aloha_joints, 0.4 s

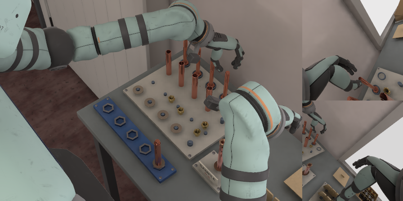R joints 31 13 -18 121 62 -142 86, 449 -131 269, 0 0 -100, 100 0 0, 81, tips 13 -10 103, 18 89 104, 3 90 105. L joints 41 23 -27 66 55 -59 19, 614 145 130, 9 -11 -99, -92 38 -12, 24, tips 13 -21 104, 20 -57 105, 5 -58 106. Torso joints 377. Base. Camera 2 -404 998, 35 52 -78, 80 -61 -4
[0.724, 0.397, -0.465, 1.158, 0.957, -1.021, 0.323, 0.30, 0.013, -0.021, 0.104, 0.020, -0.057, 0.105, 0.005, -0.058, 0.106, 0.536, 0.221, -0.314, 2.110, 1.077, -2.479, 1.494, 1.00, 0.013, -0.010, 0.103, 0.018, 0.089, 0.104, 0.003, 0.090, 0.105, 0.377, 0.000, 0.000, 0.000]

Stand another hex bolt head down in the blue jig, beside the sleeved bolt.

[0.714, 0.367, -0.482, 1.067, 0.934, -0.919, 0.250, 0.30, 0.013, -0.021, 0.104, 0.020, -0.058, 0.105, 0.006, -0.058, 0.105, 0.536, 0.221, -0.314, 2.110, 1.077, -2.479, 1.494, 1.00, 0.013, -0.010, 0.103, 0.018, 0.089, 0.104, 0.003, 0.090, 0.105, 0.377, 0.000, 0.000, 0.000]
